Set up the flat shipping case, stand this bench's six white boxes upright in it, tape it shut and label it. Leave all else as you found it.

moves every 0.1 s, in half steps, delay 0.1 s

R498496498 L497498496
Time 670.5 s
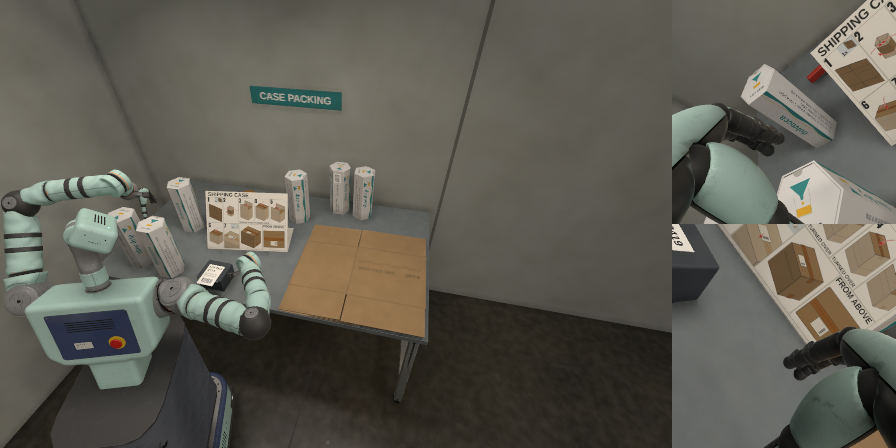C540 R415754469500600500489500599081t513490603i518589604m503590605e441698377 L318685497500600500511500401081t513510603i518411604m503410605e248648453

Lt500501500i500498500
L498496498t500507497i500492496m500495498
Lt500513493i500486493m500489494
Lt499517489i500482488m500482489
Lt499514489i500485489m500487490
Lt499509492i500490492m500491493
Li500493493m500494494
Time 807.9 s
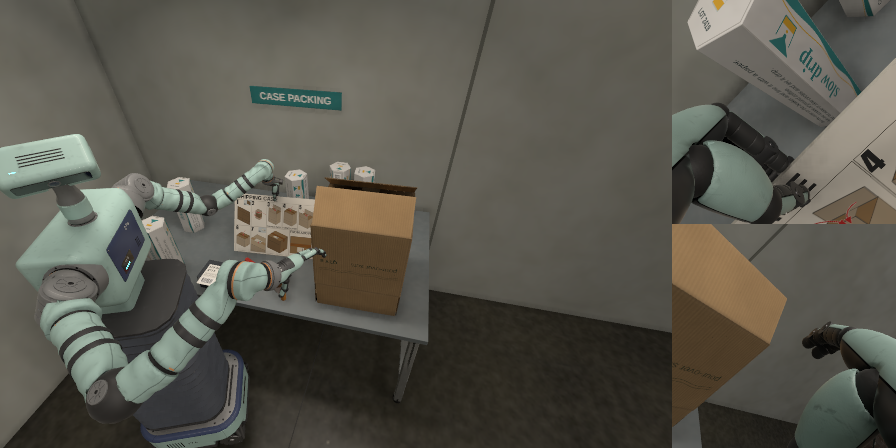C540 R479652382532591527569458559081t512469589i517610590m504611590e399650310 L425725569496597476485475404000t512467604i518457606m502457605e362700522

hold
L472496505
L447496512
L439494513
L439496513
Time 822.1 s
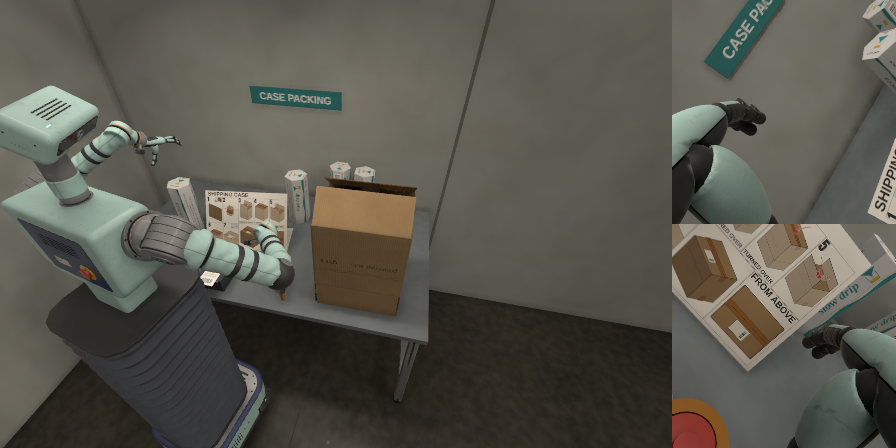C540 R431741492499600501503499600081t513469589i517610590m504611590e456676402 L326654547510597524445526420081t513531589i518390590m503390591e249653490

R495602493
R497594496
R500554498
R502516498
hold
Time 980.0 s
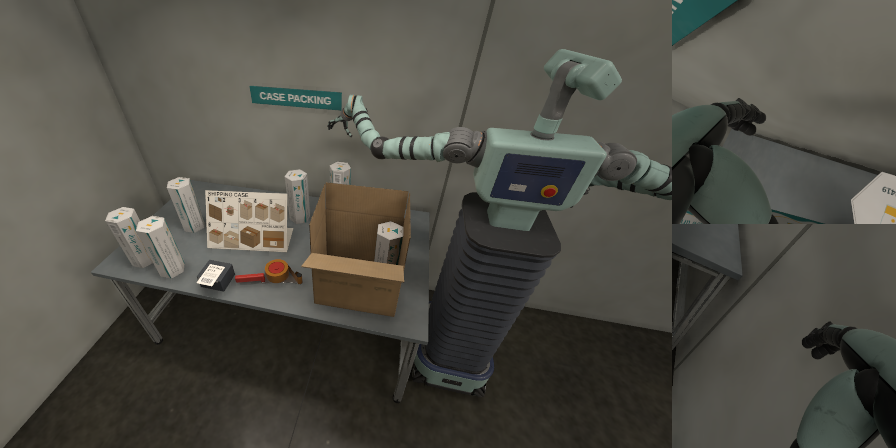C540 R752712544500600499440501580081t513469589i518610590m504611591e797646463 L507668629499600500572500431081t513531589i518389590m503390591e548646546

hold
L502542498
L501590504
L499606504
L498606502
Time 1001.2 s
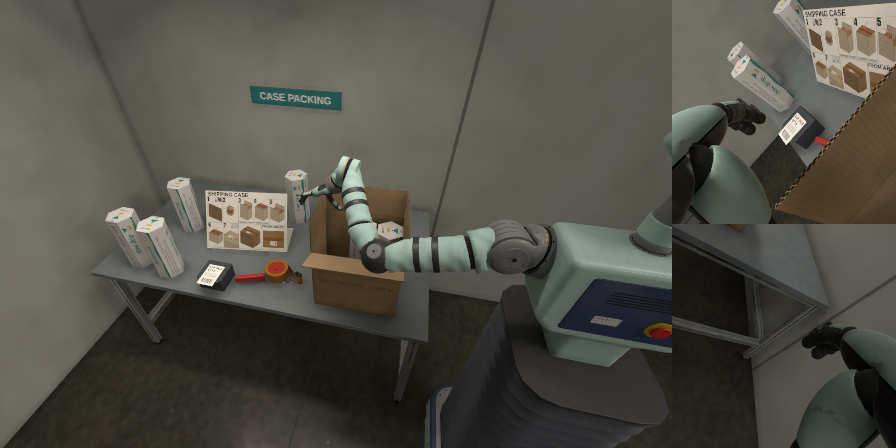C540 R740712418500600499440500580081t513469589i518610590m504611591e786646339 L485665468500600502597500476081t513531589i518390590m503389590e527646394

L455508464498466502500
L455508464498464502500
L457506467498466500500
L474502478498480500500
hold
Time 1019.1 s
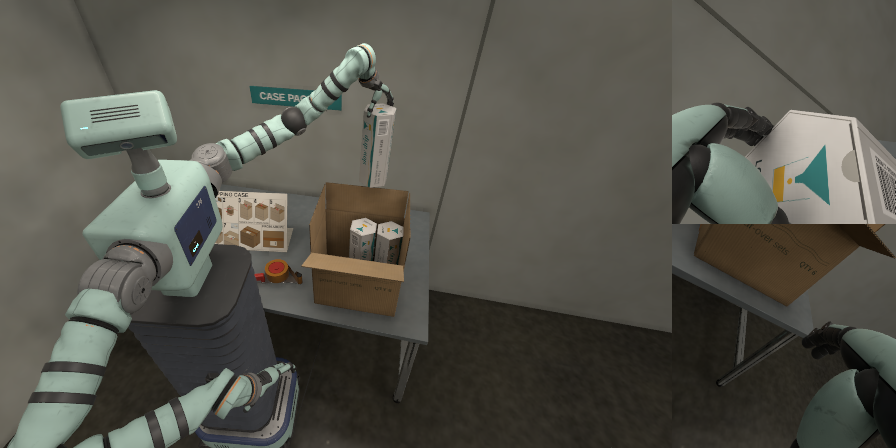C540 R457712337499600500570501572081t513469589i518610590m504611591e385646280 L538600523500600501427501432081t513517600i518405600m504406603e464603510

L495496497
L495496495
hold
hold
hold
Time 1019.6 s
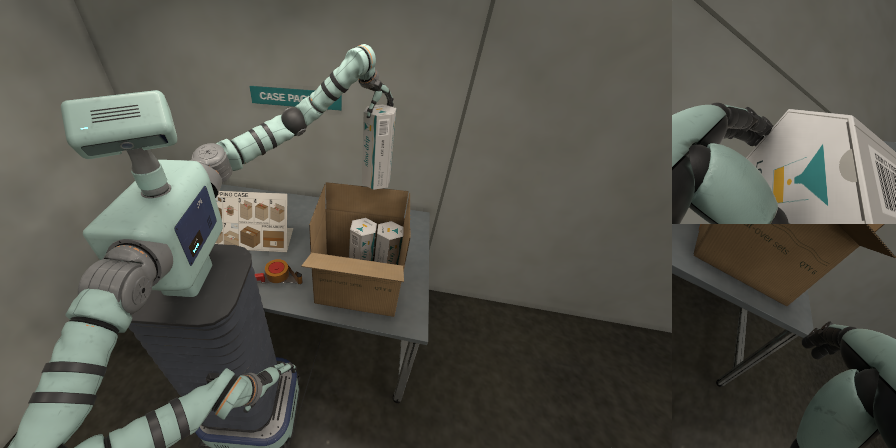C540 R457712337499600500570501572081t513469589i518610590m504611591e385646280 L539600523500600501427501432081t513517600i518406600m504406604e464604511

hold
B501497503
L496494499 B504493507
B508488512
L500492490500500500500 B511482518
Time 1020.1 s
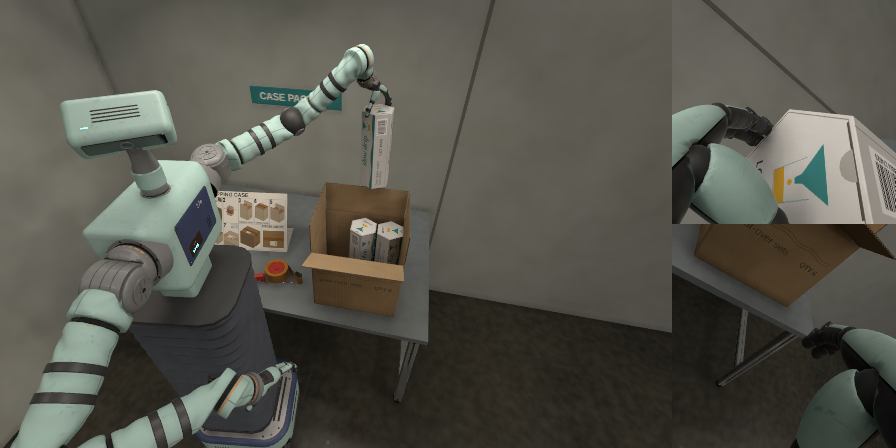C540 R459712337500600499568501573081t513469589i518610590m504611591e389647276 L537600524501600501428501431081t513517600i518406600m504406604e463603509

L502492487 B514477523
B517473527
B520468532
B523464537
B526460541
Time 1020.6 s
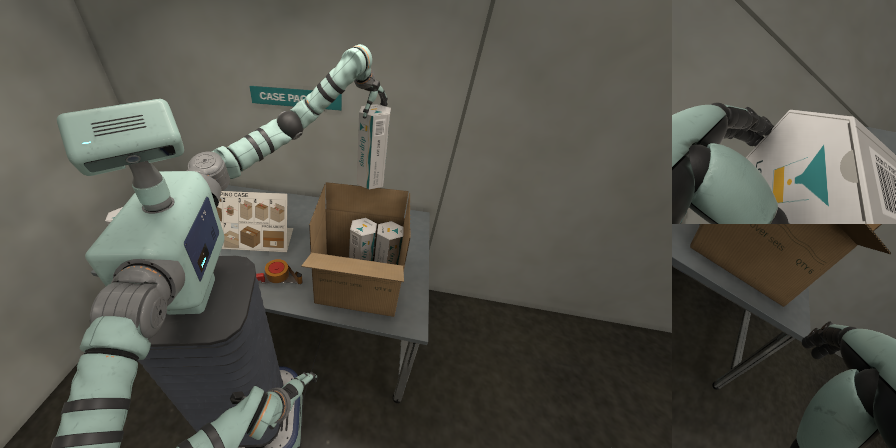C540 R477712328500600500559501581081t513469589i518610590m504611591e414647261 L533600523500600501436501423081t513517600i518406600m504406604e461603500

B528456544
B530453548
Lt500475505m499516501 B533450551
B535447554
B536445556
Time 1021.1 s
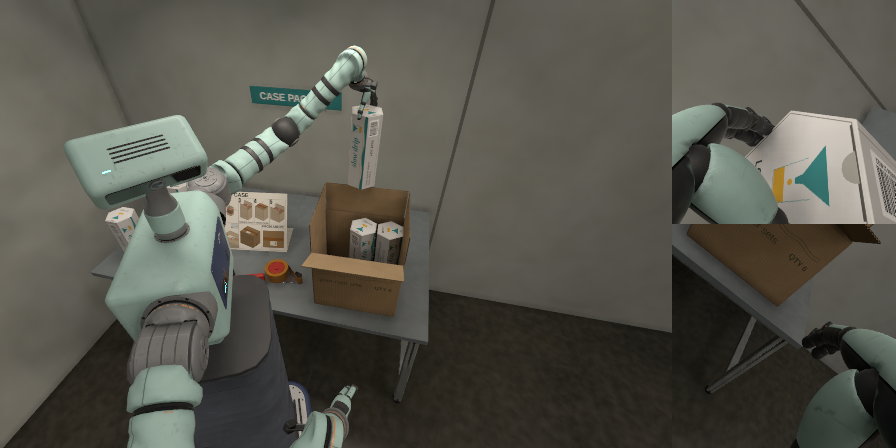C540 R508712318500600500543500590081t513469589i518610590m504611591e458647241 L526600520500600501452501412081t513517600i518405600m503406603e460603485

B538443558
B539442559
B540441561
B540441561
Lt498476505m501517502 B540440562
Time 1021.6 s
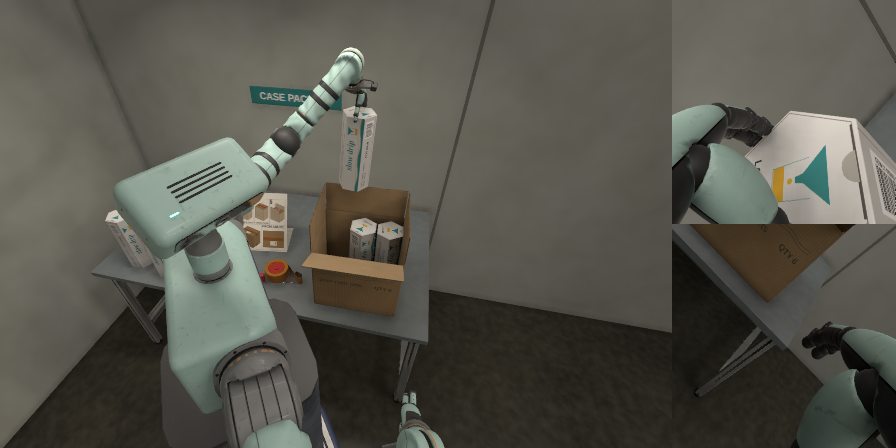C540 R548712315500600500521500598081t513469589i518610590m504611591e517647228 L519600516500600501473501404081t514516600i517405600m503406603e463603466

B540440561
B539441561
B538443559
B538444557
B536445556
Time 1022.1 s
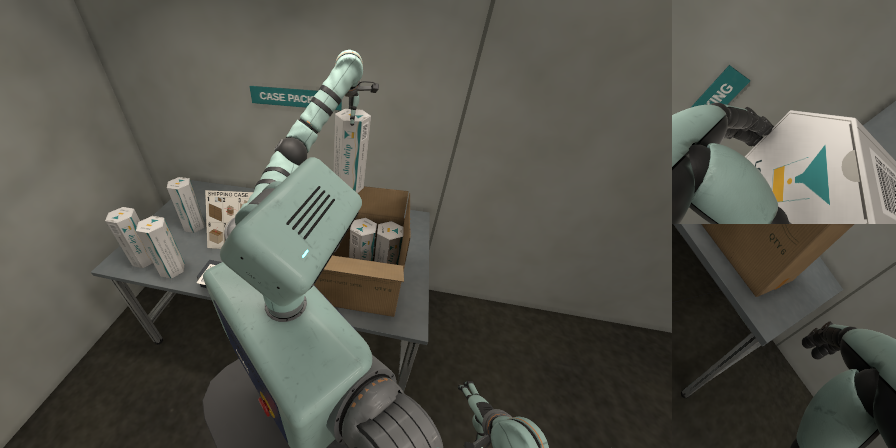C540 R587712321499600500498500600081t513469589i518610590m504611591e577647230 L513600510500600501496501400081t513517600i518405600m503406603e469603449

B534448554
B533451550
B531454547
Lt497477504 B527457544
B525461540
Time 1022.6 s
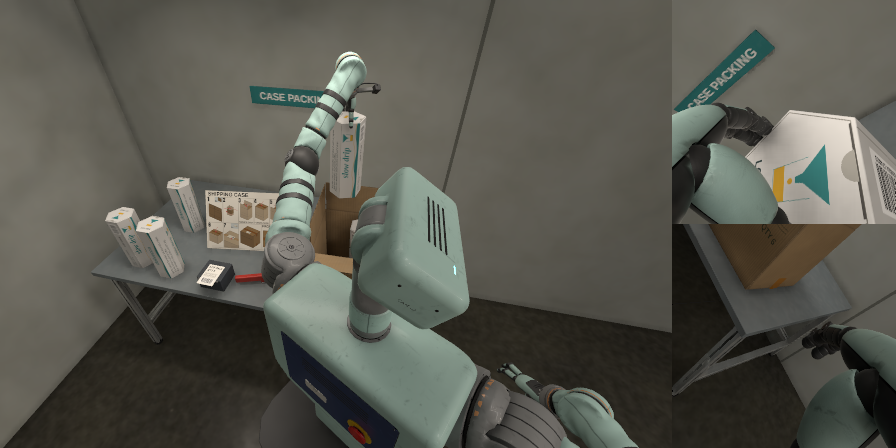C540 R618712333499600499479500598081t513469589i518610590m504611591e625646241 L510600504500600501515501401081t513516600i518405600m503406603e477603436

B523465535
B519469531
B516474527
B514479522
B510483516
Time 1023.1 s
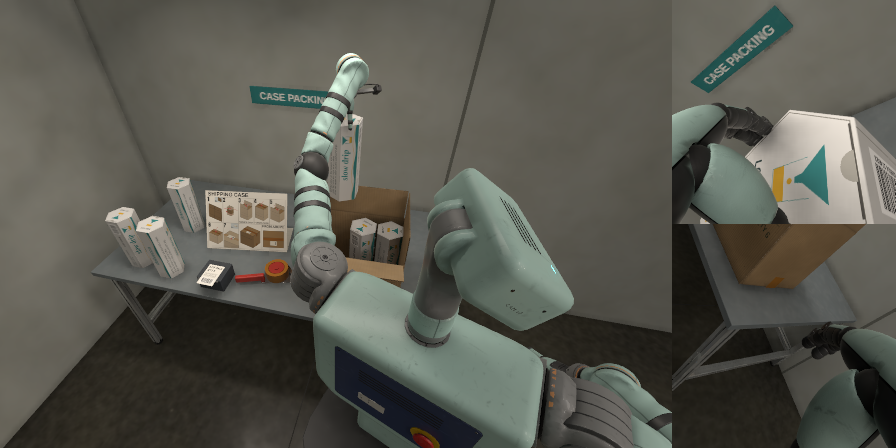C540 R635712343500600499468500595081t513469589i518610590m504611591e652646253 L508600501499600501526501404081t513516600i518405600m503405603e483604429

B507488511
Lm501519502 B504494506
hold
hold
hold
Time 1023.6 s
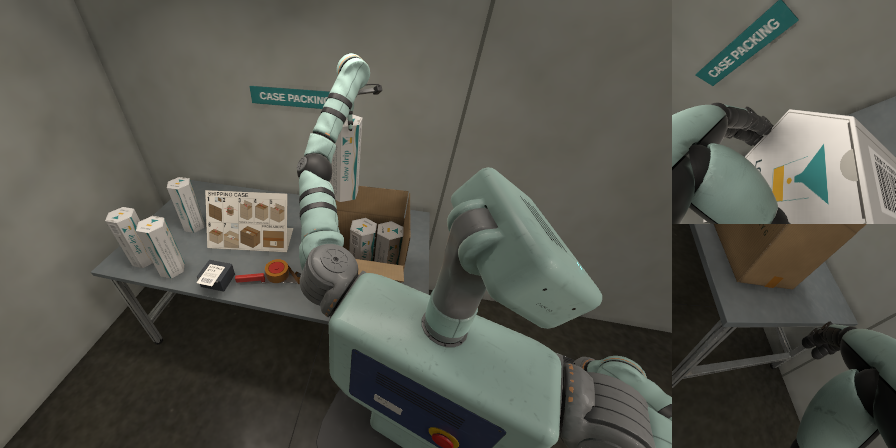C540 R638712345500600499466500594081t513469589i518610590m504611591e658646255 L507600500500600501529501404081t513516600i518405600m504405603e485604428

hold
hold
hold
hold
Lt497479504
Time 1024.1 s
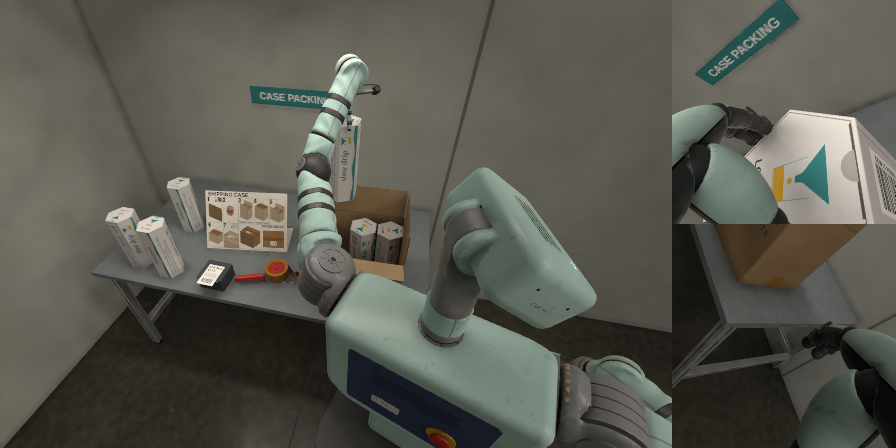C540 R638712345500600499466501594081t513469589i518610590m504611591e657646255 L507600500500600501529501404081t513516600i518405600m504405603e485603428

hold
hold
L483494505500496500500
L472494513500494500500
L481494510502496500500
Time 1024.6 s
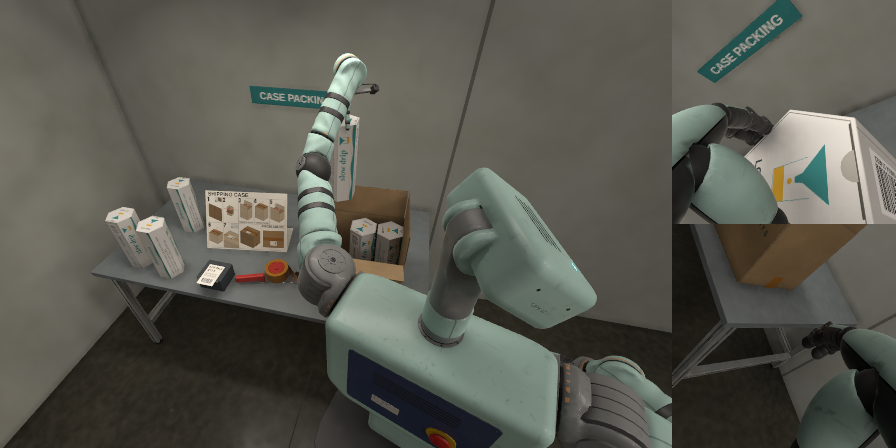C540 R637712345500600499466501594081t513469589i518610590m504611591e657646255 L504600502500600500531500405081t513516600i518405600m504405603e485602428

hold
hold
L499494494
L499500494
L498536490502500498500t499480504
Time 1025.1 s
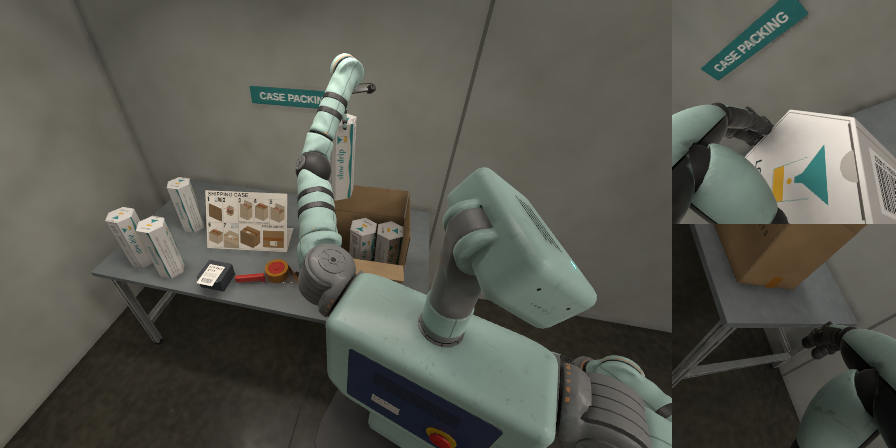C540 R637712345500600499466500594081t513469589i518610590m504611591e657646255 L503600503500600501531501405081t512516600i518405600m504405603e484603428

L494574489503498495500
L482592493
L475594498
L476592502
L480588502
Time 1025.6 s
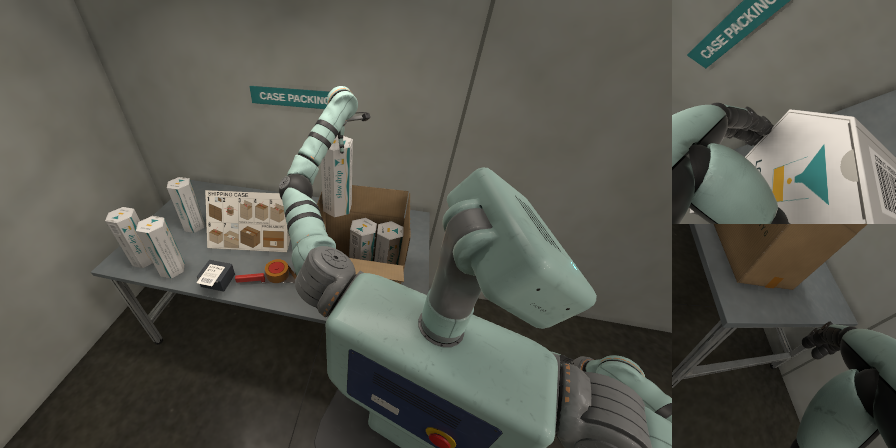C540 R637712345500600499466501594081t513469589i518610590m504611591e657646255 L499626503501600503532502405081t513516600i518405600m504405603e470621427

L489582498
L497578494m500520502
L499578496
L500580500
L501584504
